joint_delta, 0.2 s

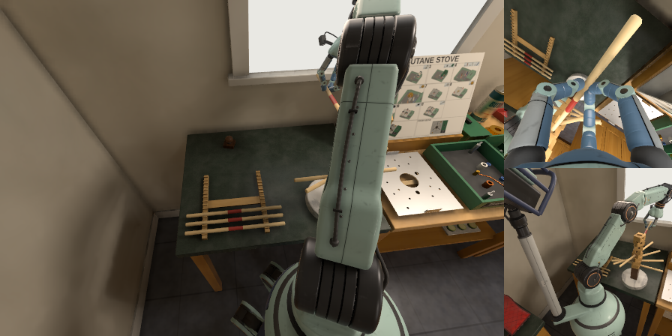R joints 71 41 50 18 100 63, 226 -517 294, 6 28 -96, -69 -68 -24, 5, tips 0 -14 145, 5 7 142, -6 7 143. Torso joints 220. Base. Head -52 51. Camera 22 150 682, 39 -49 -78, -79 -62 0

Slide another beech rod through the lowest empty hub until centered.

R506478541499481487495t500516491i488490490m512490490 B500500500
